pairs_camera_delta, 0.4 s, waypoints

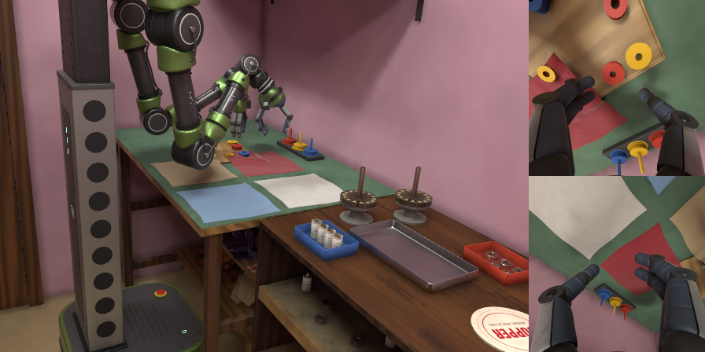R 37 -161 1770, 11 88 46, -98 2 19, 49, tips 0 -34 145, 12 33 146, -12 33 146. L -101 -184 2103, -5 94 35, 27 -32 91, 61, tips 0 40 146, 12 -39 147, -12 -39 147. Base. Camera 1445, 6 -94 -35

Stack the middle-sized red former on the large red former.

R: position x=+0 y=+0 z=+0 grip=+1 thumb thumb_x=+0 thumb_y=+0 thumb_z=+0 index index_x=+0 index_y=+1 index_z=+0 middle middle_x=+0 middle_y=+1 middle_z=+0 | L: position x=-11 y=+29 z=+7 rotation rx=-0.1 ry=-0.6 rz=+0.0 grip=+1 thumb thumb_x=+0 thumb_y=+0 thumb_z=+0 index index_x=+0 index_y=+0 index_z=+0 middle middle_x=+0 middle_y=+0 middle_z=+0 | base forward=+0 left=+0 turn_left=+0.0
